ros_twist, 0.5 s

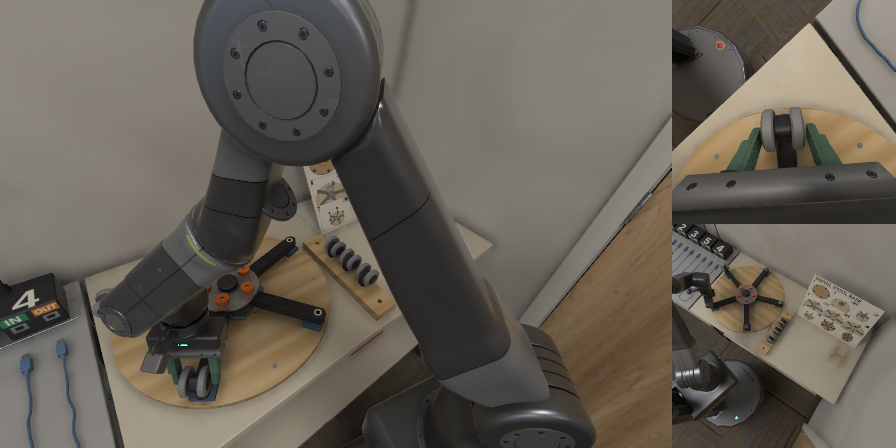R 344 376 72, -16 7 -99, 39 92 0, 55. Base. Camera 14 311 641, 69 -39 -61, -43 -90 9

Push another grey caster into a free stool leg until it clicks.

twist: {linear: {x: 0.002, y: -0.006, z: 0.094}, angular: {x: 0.00, y: 0.00, z: -0.14}}
gripper: {position: 0.055}
cmd_vel: {linear: {x: 0.000, y: 0.000}, angular: {z: 0.000}}
